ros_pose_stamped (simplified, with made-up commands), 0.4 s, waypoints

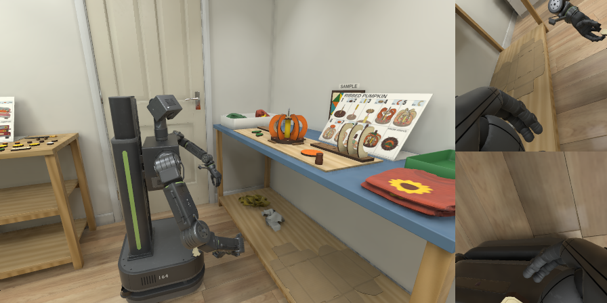R 277 -138 250, -57 82 0, 0 0 -100, 49, tips 13 7 104, 20 66 105, 5 71 105, -8 34 56, -18 33 50. L 382 252 431, 0 0 -100, -50 87 0, 18, tips 13 -24 104, 20 -55 106, 6 -54 105, -8 -34 55, -18 -33 50. Base. Camera 84 -1121 1088, 26 92 -28, 96 -28 -1
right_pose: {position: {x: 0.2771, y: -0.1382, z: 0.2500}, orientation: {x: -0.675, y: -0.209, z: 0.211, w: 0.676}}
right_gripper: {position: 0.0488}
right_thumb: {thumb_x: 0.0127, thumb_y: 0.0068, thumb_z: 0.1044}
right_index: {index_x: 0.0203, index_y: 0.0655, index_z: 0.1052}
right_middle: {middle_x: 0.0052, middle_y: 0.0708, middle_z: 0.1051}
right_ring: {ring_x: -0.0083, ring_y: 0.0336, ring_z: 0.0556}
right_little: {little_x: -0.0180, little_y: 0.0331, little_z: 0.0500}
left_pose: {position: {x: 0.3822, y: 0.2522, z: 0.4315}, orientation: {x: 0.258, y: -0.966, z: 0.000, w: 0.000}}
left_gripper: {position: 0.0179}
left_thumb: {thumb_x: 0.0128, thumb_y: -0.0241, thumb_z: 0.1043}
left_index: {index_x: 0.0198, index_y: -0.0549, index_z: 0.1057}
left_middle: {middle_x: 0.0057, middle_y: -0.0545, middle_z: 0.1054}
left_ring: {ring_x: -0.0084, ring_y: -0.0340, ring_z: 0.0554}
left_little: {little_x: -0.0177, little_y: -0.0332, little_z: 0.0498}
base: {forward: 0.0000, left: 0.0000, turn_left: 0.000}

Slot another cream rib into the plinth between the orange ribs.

right_pose: {position: {x: 0.2647, y: -0.1200, z: 0.2491}, orientation: {x: -0.676, y: -0.209, z: 0.210, w: 0.675}}
right_gripper: {position: 0.0279}
right_thumb: {thumb_x: 0.0126, thumb_y: 0.0158, thumb_z: 0.1045}
right_index: {index_x: 0.0193, index_y: 0.0576, index_z: 0.1052}
right_middle: {middle_x: 0.0052, middle_y: 0.0629, middle_z: 0.1053}
right_ring: {ring_x: -0.0086, ring_y: 0.0339, ring_z: 0.0554}
right_little: {little_x: -0.0178, little_y: 0.0323, little_z: 0.0503}
left_pose: {position: {x: 0.3823, y: 0.2522, z: 0.4314}, orientation: {x: 0.258, y: -0.966, z: 0.000, w: 0.001}}
left_gripper: {position: 0.0185}
left_thumb: {thumb_x: 0.0128, thumb_y: -0.0239, thumb_z: 0.1042}
left_middle: {middle_x: 0.0056, middle_y: -0.0549, middle_z: 0.1054}
left_ring: {ring_x: -0.0084, ring_y: -0.0346, ring_z: 0.0552}
left_little: {little_x: -0.0175, little_y: -0.0333, little_z: 0.0498}
base: {forward: 0.0001, left: 0.0000, turn_left: 0.000}
